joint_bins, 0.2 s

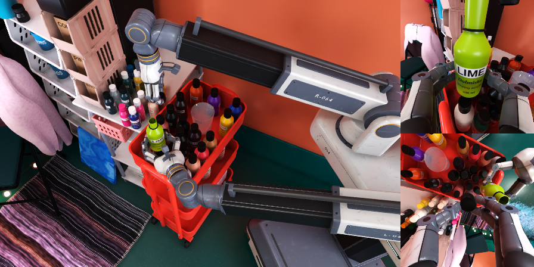R joints 29 103 236 0 -107 -91, 594 -476 1064, -5 4 -100, 47 88 1, 17, tips 0 -18 145, 12 20 146, -12 14 145. L joints -32 75 240 88 -47 -9, 639 -399 938, 18 -96 -20, -98 -18 0, 47, tips 0 37 145, 12 -26 147, -12 -26 146. Torso joints 648. Camera 668 143 1763, -18 -52 -83, -95 32 0

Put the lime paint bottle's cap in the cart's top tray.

136 126 123 131 131 201 5 128 128 128 128 128 128 128 128 128 128 128 128 128 128 128 65 128 128 128 128 128 128 128 128 128 128
